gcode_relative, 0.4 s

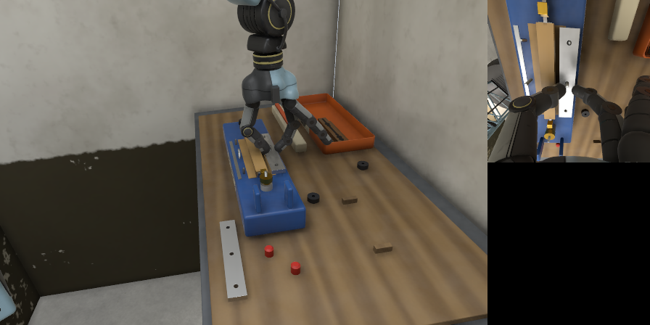R 702 -21 98, 1 -1 -100, 81 -58 1, 9, tips 0 -17 175, 30 118 163, 0 16 178, -30 118 162. Camera 197 -489 455, 57 65 -50, 72 -69 -7

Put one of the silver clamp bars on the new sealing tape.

G91 G1 X0.5 Y-0.2 Z4.4 A0.0 B0.0 C0.0 S15.9
M100 (thumb) 0.0 -1.5 0.3
M100 (index) 0.0 2.2 -2.8
M100 (ring) 0.0 2.3 -2.0
